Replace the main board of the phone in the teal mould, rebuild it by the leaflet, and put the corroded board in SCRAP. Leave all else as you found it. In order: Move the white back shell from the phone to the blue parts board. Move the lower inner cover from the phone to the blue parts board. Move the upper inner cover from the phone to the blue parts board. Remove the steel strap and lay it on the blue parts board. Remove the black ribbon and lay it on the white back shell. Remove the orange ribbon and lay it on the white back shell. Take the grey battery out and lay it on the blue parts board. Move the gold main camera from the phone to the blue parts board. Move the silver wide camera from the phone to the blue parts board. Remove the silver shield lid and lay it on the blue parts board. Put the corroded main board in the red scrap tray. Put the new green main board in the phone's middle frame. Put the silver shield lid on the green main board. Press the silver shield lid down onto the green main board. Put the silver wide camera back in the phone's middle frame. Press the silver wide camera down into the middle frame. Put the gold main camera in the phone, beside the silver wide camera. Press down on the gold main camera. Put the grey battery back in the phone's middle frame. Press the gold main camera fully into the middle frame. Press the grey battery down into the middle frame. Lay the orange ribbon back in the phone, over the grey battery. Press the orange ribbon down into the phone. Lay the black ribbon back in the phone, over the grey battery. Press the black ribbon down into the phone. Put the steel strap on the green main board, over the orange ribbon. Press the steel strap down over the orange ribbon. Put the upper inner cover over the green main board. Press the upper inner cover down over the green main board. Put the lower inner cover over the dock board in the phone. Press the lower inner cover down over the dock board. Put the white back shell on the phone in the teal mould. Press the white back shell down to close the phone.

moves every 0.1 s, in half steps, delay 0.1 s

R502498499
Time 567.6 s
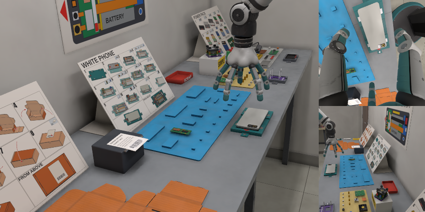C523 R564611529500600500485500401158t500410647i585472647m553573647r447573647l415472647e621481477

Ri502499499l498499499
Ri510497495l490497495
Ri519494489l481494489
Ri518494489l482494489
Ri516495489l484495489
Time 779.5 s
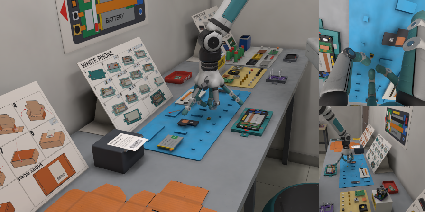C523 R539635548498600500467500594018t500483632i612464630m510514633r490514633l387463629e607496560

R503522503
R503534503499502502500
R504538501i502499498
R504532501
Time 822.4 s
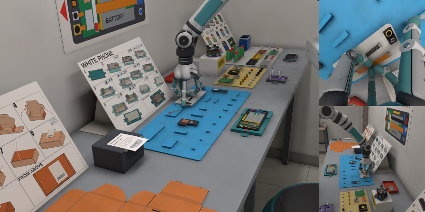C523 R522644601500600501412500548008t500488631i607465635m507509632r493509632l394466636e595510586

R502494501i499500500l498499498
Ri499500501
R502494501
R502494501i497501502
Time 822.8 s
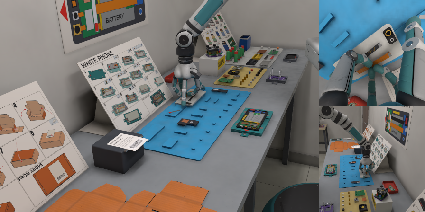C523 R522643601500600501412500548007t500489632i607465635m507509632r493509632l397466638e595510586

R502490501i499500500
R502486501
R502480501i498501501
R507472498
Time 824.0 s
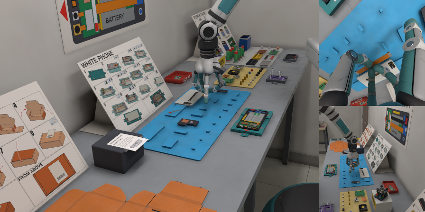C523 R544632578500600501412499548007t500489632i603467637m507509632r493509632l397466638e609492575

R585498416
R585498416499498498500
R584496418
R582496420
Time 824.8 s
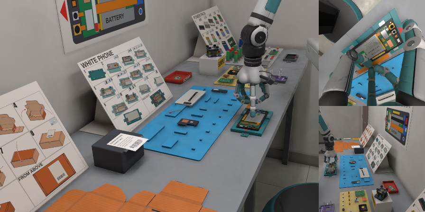C523 R578632544500600501412500547007t500489632i601467638m507509632r493509632l397466638e627482560

R514504487
hold
R501498502
hold
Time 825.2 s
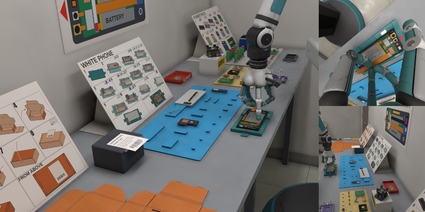C523 R580633541501600501412500547007t500489632i601467638m507509632r493509632l397466638e628482558

hold
hold
hold
R499516502
R499534502
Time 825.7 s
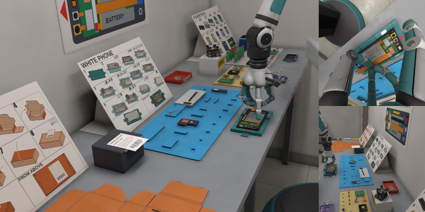C523 R580633541501600501412500547007t500489632i601467638m507509632r493509632l397466638e628481558

R499542502
R499538502
R501528502
R503520503
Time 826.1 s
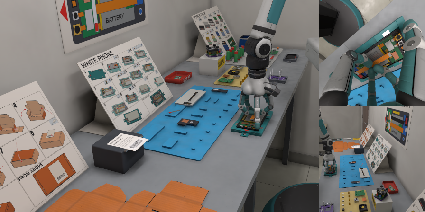C523 R580642541501600501412501547007t500489632i601467638m507509632r493509632l397466638e620486555

R504512501
R502506501
hold
hold
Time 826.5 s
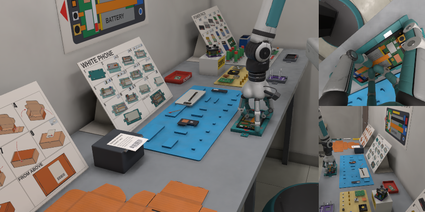C523 R580644541501600500412500547007t500489632i601467637m507509632r493509632l397466638e618488555

Ri499501501l496499497
Rt500499500i500500501m500501500r500501500l493498495
Rt500497501i507498495m501502501r499503501
Rt500495501i506498496m502504501r498504501l493498494
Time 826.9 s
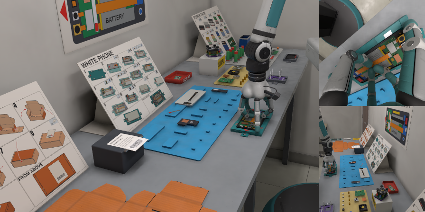C523 R580644541501600500412500547008t500488631i602466638m507510632r493510632l394465635e618488555

Rt500495501i505499496m502504501l494498494
Rt500496501i507498494m503504501r498503501l496499496
Rt500497501r498503501l497499497
Rm502503501l496499496
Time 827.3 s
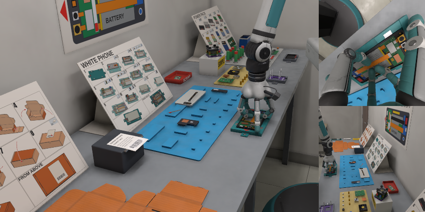C523 R580644541501600500412500547015t500484632i610464632m509513632r491512632l391464632e618488555

Rl496499496
R501498502
R501494502m501501501l497499497
R502492501t500503499i498501502m499498499r501498499l498499498
R502492501t500506496i495502504m497495497r503495497l501500501
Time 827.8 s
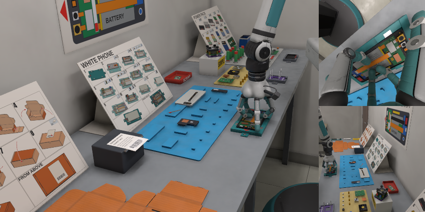C523 R580644542501600501412500547020t500482633i613463629m511515633r490514633l390464632e618488555

Rt500507495i494502505m496494496r504494496l505502504
Rt500498501i502499498m500500501r500501501l496499497
Rt500496503i504499497r498503502
hold
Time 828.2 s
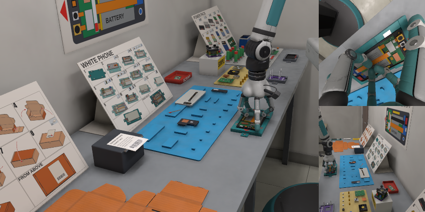C523 R580643541501600501412500547011t500486630i610464632m508511631r492511631l391465633e619487555

Rm501502501
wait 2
Rt500503500m498497500r502498500
Rt500505500m497496500r503496500
Rm497496500
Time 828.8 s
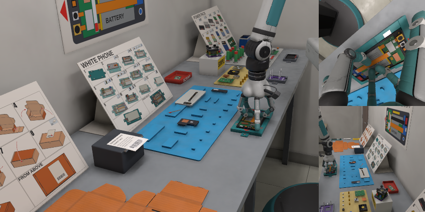C523 R580643541501600501412500547014t500485632i613464629m509512633r491513632l387463629e619487555

Rt500505500m497496500r503496500
Rt500505500m497496500r503496500
Rt500505500m497496500r503496500
Rt500505500m496495501r504496500
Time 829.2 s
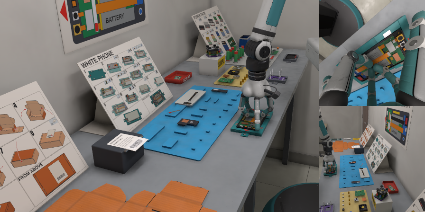C523 R580643541501600501412500547004t500491632i613464629m507508633r493508633l387463629e619487555

Rt500504500m495495501r505495501
R504500501t500505496i498500501m495495494r505495495l502501502
R508504500t500503498i494502505m496497497r504497496l506502505
R508510500
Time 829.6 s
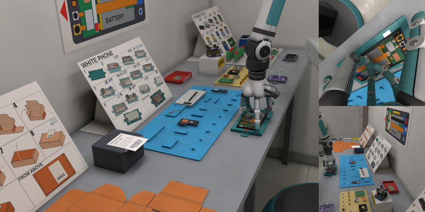C523 R580643541501600500412500547000t500494633i611464630m506505635r494505635l388464629e619487555

R506510502498500501500i495502504l506502505
R506512502i495501504l505501504
R506512502i495501504l504501503
R508514500i496501503m496498499l504501503
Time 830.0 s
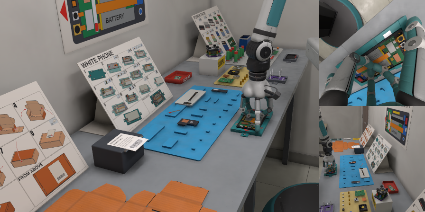C523 R580644541499600499412500547000t500494633i605466635m506505633r493505633l395466635e618487555

R508518500i497501502
R508518502m496499499l502501502
Rt500509493m492493494r509492493l501500501
Rt500516485i499501501m488487487r513486486l502501502
Rt500520480i495502503m485483482r515483481l505502503
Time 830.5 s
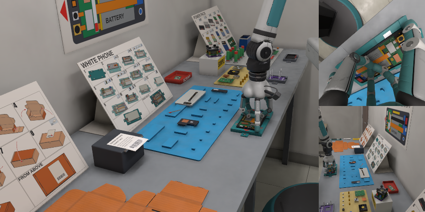C523 R580644541499600499412499547000t500495632i601467638m506504632r493505632l398467638e618488555

R508516500t500520480i494502504l506502504
R508508500t500517483i496501503m486485485r514486484l503501502
R508496500t500507491i503499498m492494492r508494492l494498496
R508478500t500494499i510497492m500505499r501504499l488496491
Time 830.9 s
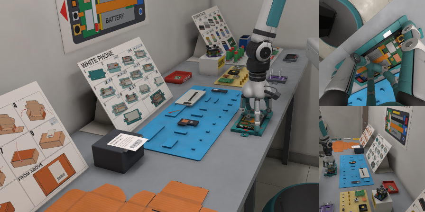C523 R580644541499600499412500547000t500496632i600468639m506504632r493505632l403468641e618488555

R503456503t500489501i511496492m503509500r498508500l488496491
R489446518i510497492l490497491
R467450542500498500500i506498495
R444464563501496498500
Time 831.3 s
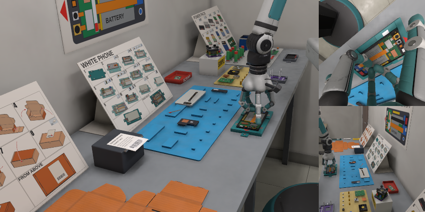C523 R580637542500600499412500547010t500487632i610464632m508510632r492510632l389464631e624483558

R429482579l496499496
R422496588502496501500l496499496
R421498592
R421496592502496501500l496498496
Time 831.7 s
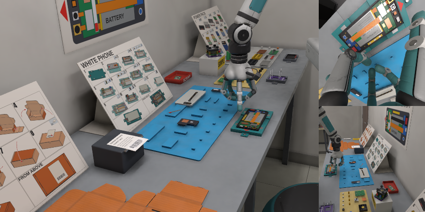C523 R565632559500600499410501545014t500485633i613464629m509512632r491512632l390465632e621484566

R422496590
R420498589501496502500
R420496589l498499498
R425496586502498501500
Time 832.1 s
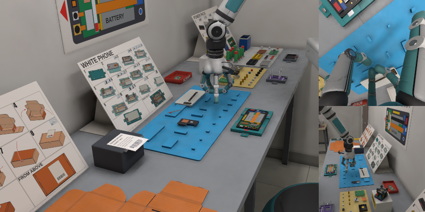C523 R547631578500600499409500542015t500485633i613464629m509512632r491512632l388463630e612490575

R431496580500496500500
R443500567
R461504549
R479506529
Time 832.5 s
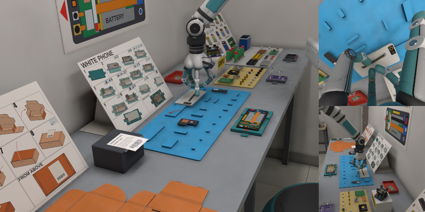C523 R532631595501600499408501540015t500485633i613464629m509512632r491512632l387463629e604498583

R490502512
hold
hold
hold
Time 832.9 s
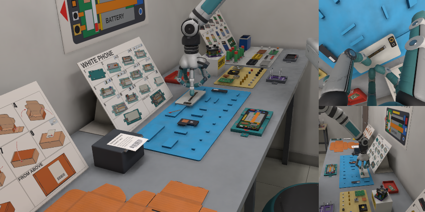C523 R528632599501600499408501540015t500485633i613464629m509512632r491512632l387463629e602501585

hold
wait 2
R504514501
R506532500
R506540500
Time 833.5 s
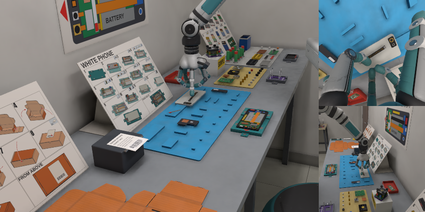C523 R528633599500600500408500540015t500485633i613464629m509512632r491512632l387463629e602501585

R504536499
R502526501
R502518501
R502512501
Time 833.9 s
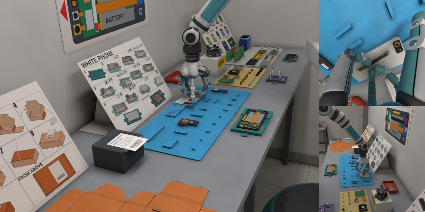C523 R529641599500600499408501540015t500485633i613464629m509512632r491512632l387463629e598505585

R502508501
hold
hold
hold
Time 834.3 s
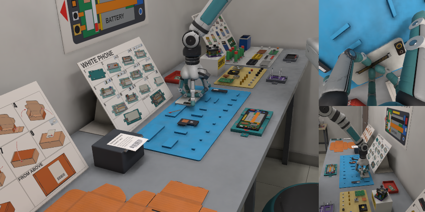C523 R529643599500600500408500540015t500485633i613464629m509512632r491512632l387463629e597506585

Rt500504500m498497500r502497500
Rt500505500m497496500r503496500
Rt500505500
Rt500502499i499500501m499499499r501499499l501501501
Rt500502498i496501504m498498498r501498498l503501503
